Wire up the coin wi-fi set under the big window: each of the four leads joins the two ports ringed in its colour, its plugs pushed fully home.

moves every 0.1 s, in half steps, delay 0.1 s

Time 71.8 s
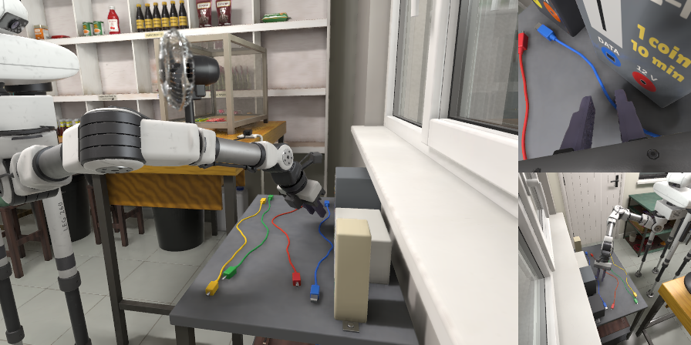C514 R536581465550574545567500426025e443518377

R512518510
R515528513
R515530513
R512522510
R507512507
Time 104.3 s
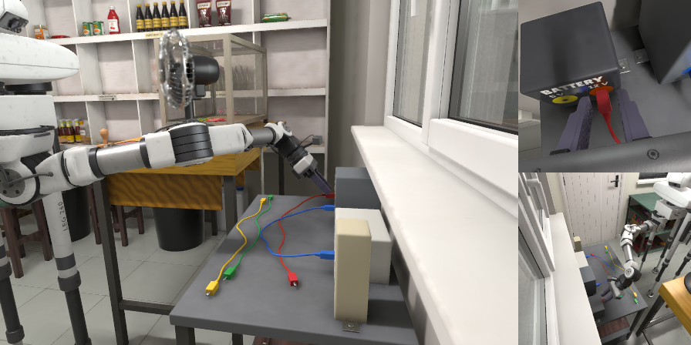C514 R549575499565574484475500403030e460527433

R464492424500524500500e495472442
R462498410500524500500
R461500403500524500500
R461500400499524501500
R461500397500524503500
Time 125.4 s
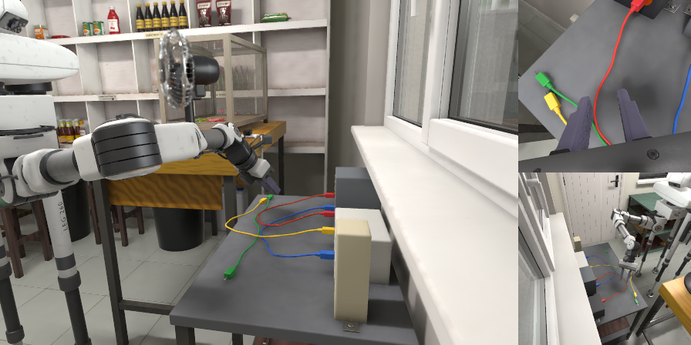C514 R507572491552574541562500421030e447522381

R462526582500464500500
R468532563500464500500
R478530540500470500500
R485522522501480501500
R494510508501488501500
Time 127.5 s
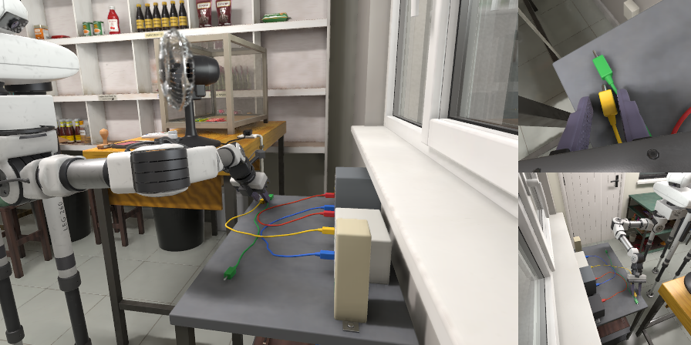C514 R498587515535574557585499448030e455533394

hold
hold
hold
hold
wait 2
R501490501500508500500
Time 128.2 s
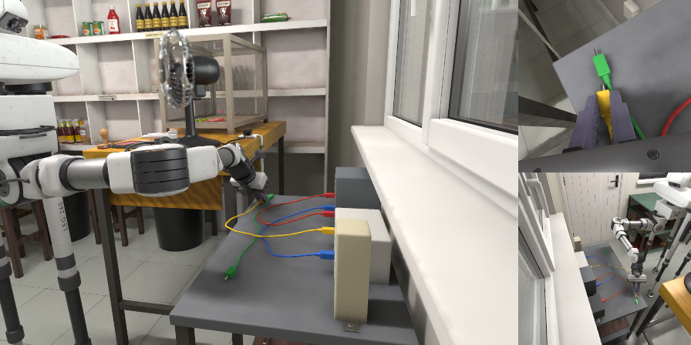C514 R498586515535574557585499448014e455533394

R503476500500516500500
R507456499500524500500
R516444499500532500500e501458521
R531448498500538500500e503458530
R547458497500538500500e506468538
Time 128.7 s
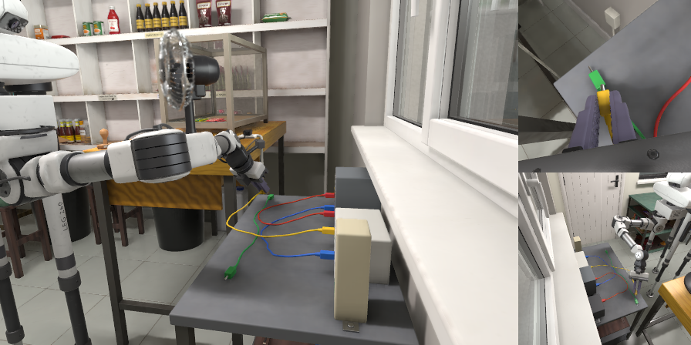C514 R500577515546574549573500432014e456527397

R560474496500538500500
R567486498499538499500
R569496498499538499500
R569498498501538499500
R569500495501538499500
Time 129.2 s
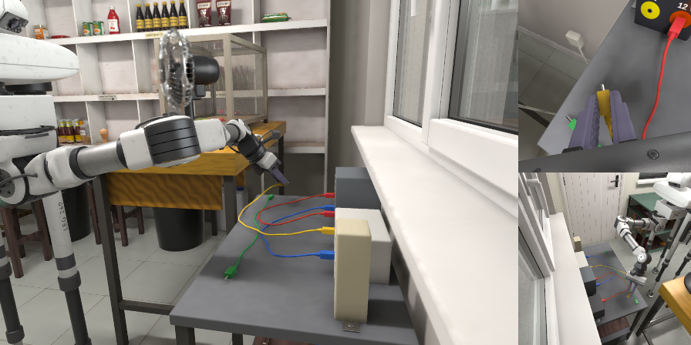C514 R517572515560574530545500411014e458523408

R569500495499538499500
R568500496499538499500
R567502498499538499500
R567508495499538499500
R565514493501538499500
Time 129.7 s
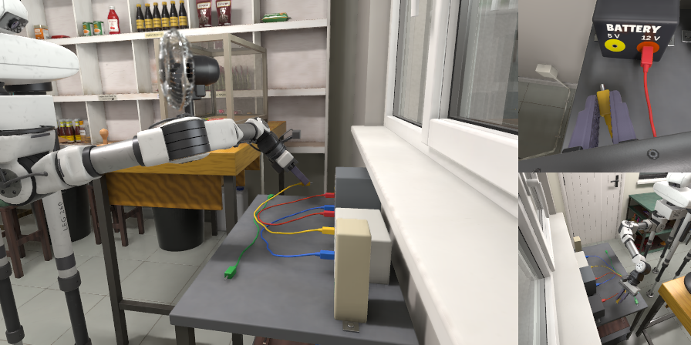C514 R536573514566574507511499401014e460524425

R557520490501538499500
R544524491499534499500
R527518494499526499500
R513510496500516500500
R506504497500508500500
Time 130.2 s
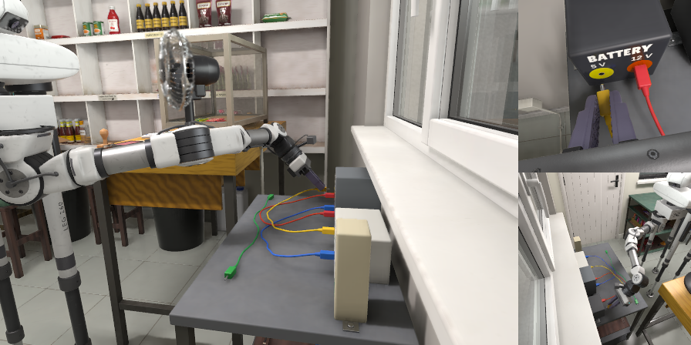C514 R547577513566574487482500402014e459530443

hold
hold
hold
R504502499
R510504499
R513504499
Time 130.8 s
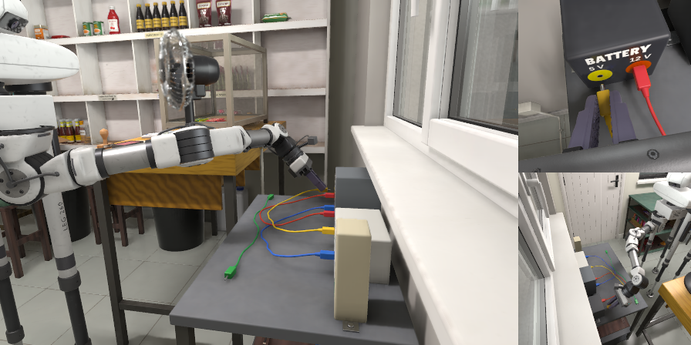C514 R548578512566574486480500402014e459531445

R513502499501498499500
R514500498
R516500496
R517500498
R521498494
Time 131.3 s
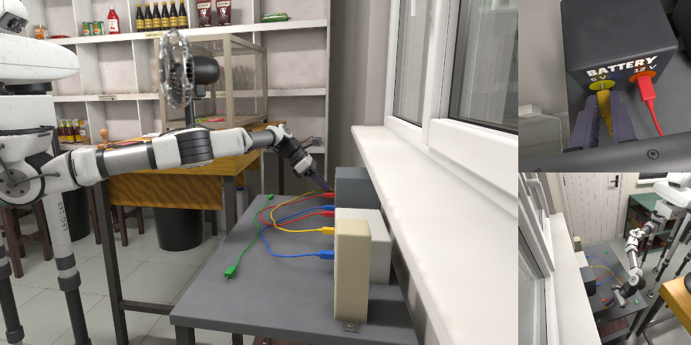C514 R551579512566574487480500402014e459532447

R527498494
R531498492
R530498494
R527500494
R516500496
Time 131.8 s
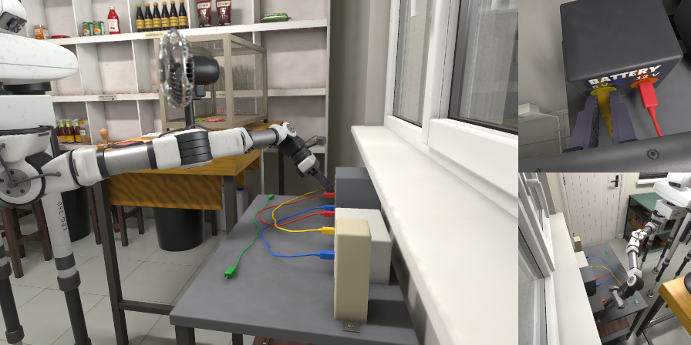C514 R553579512563576486480499402014e457533451

R504500499
R503500500
R504500499500500497500
R504498499
hold
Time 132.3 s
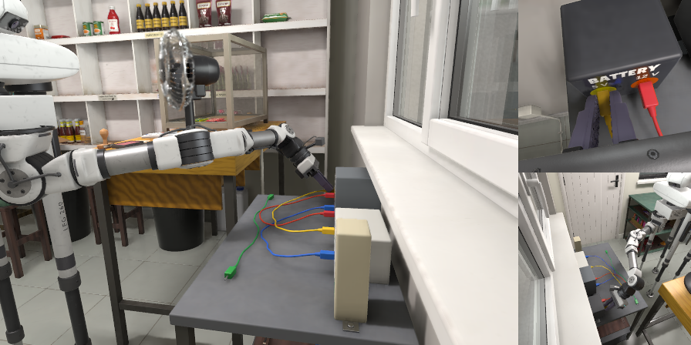C514 R553579512565575487480500402014e458533448

R504498499500500497517
hold
hold
hold
R499500501
R496494501500498500500
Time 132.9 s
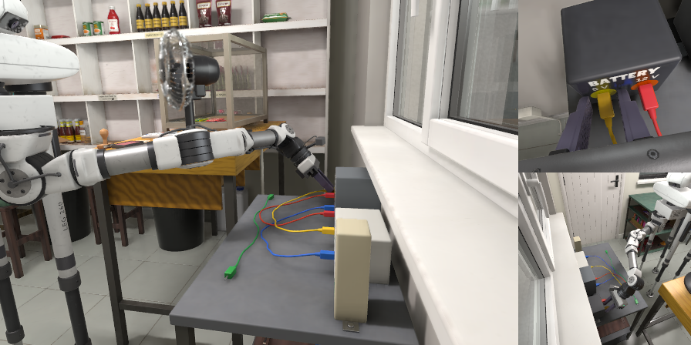C514 R554578511566574487480500402031e458533448

R490486501500494500500
R477478505500484500500
R464472509501472501500
R452476513501464501500
R442488514500462500500
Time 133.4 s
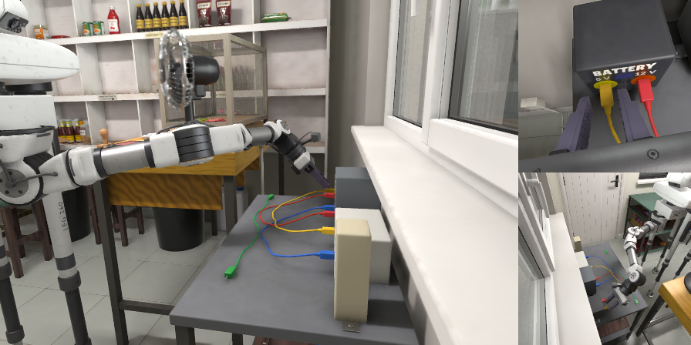C514 R549574513567574495492500400031e460529440

R437496515499460501500
R437500515500460503500
R436502514501460501500
R436500514500462500500
R439500514500462500500
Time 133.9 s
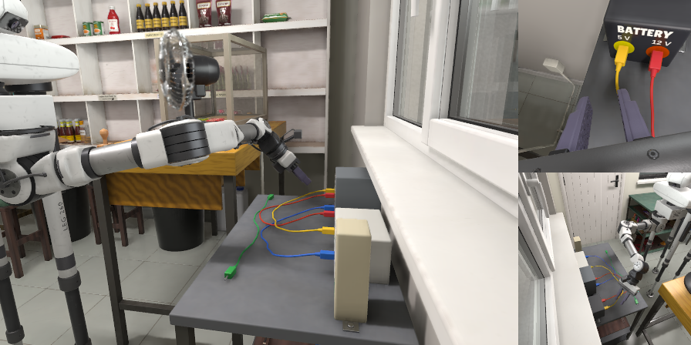C514 R533572516565574519527500404031e460525421

R439500514500460503500e493496452
R437502512500460503500e492496453
R436504514500460500500
R439514514500462500500
R440522512501462501500
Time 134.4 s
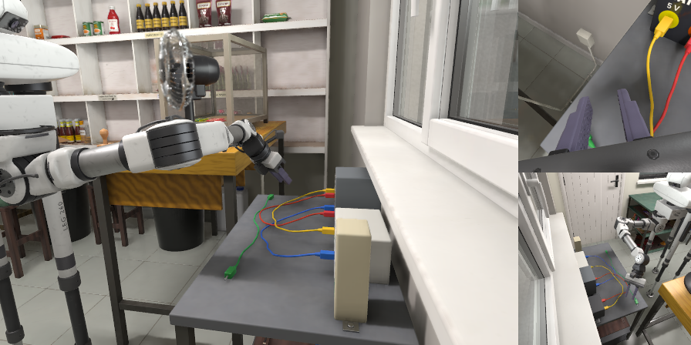C514 R516572519554574540560500420031e458525408

R449530513501460501500
R459534509499462501500
R474526505499472501500
R487514504500484500500
R496506501500492500500
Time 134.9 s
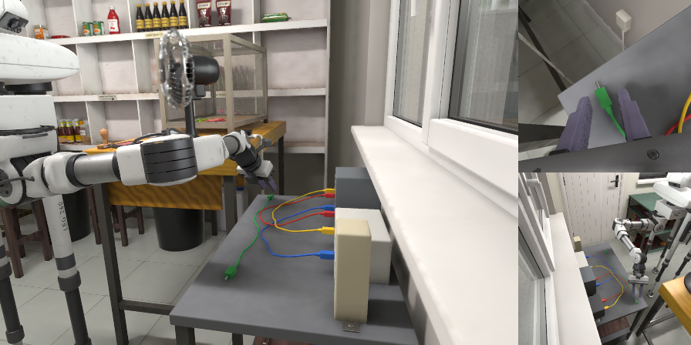C514 R503579521538574555582500443031e457531401

hold
hold
hold
R503512506501498501500
R507524513501496501500
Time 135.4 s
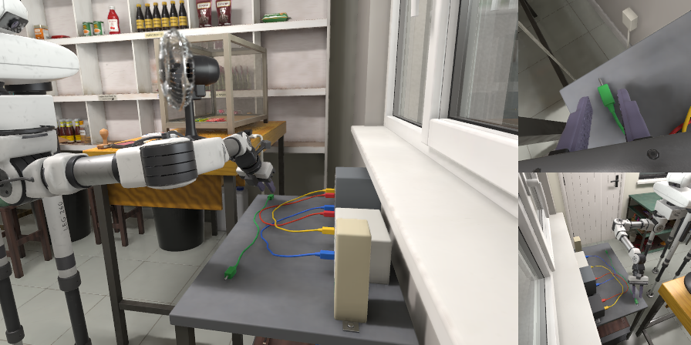C514 R503580522536574556584500446031e457531401

R511534517500494500500
R511532517500492500500
R507526510
R504514504500498500500
R500504503
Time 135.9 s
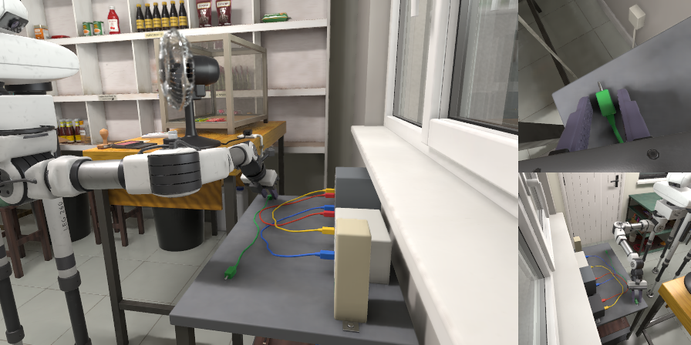C514 R505587525533574558587501450031e459537404

hold
hold
R500506503500500500469
hold
hold
hold
